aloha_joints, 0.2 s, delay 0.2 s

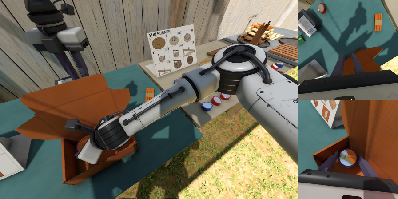R joints 93 -7 -111 105 47 -40 63, 311 248 71, 18 64 -74, 96 -26 0, 80. L joints 123 44 -111 92 113 -93 45, 480 250 253, 0 0 -100, 2 -100 0, 30. Torso joints 363. Base. Head 0 48. Camera 149 0 510, 67 0 -74, 0 -100 0
[2.146, 0.773, -1.930, 1.602, 1.973, -1.619, 0.782, 0.24, 1.624, -0.129, -1.943, 1.841, 0.827, -0.702, 1.093, 0.63, 0.363, 0.000, 0.000, 0.000, -0.001, 0.838]

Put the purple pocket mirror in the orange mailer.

[2.147, 0.772, -1.930, 1.601, 1.973, -1.620, 0.782, 0.24, 1.519, -0.143, -2.011, 1.785, 0.697, -0.680, 1.131, 0.57, 0.362, 0.000, 0.000, 0.000, -0.002, 0.836]
